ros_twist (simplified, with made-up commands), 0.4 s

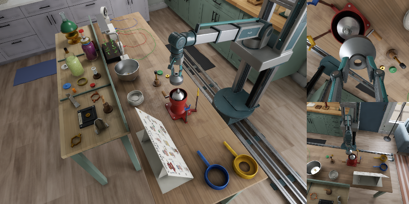R 789 152 307, 0 -1 -100, 70 -71 1, 34. Camera 1167 917 1071, -16 -62 -77, -93 36 -9

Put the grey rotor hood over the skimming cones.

twist: {linear: {x: 0.019, y: 0.092, z: -0.031}, angular: {x: 0.00, y: 0.00, z: 0.00}}
gripper: {position: 0.001}
